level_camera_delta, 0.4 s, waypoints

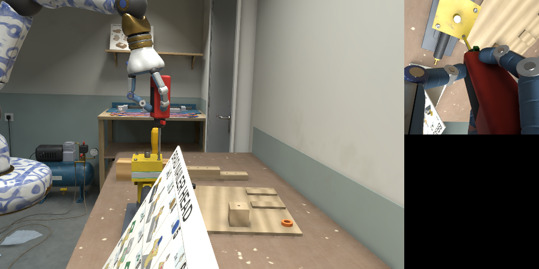R -116 88 837, 22 97 5, 97 -23 7, 31, tips 0 -14 140, 30 1 143, -17 21 144. Base. Camera 400, 1 18 98, 100 -3 0

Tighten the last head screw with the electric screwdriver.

R500505501500501501486t499513494i457504482m531468470 B500500500
